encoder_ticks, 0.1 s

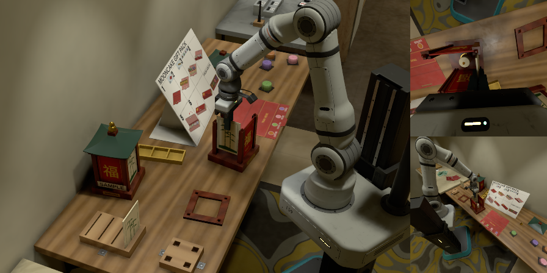R joints 74 13 126 0 42 -11, 165 -381 172, -1 1 -100, 90 44 0, 2. Torso joints 513. Base. Camera 1015 732 1242, -44 -65 -62, -83 56 1
2895,2195,3481,2046,2524,1926,2,513,0,0,2048

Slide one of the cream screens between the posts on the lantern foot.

2895,2222,3495,2049,2483,1924,0,513,0,0,2048
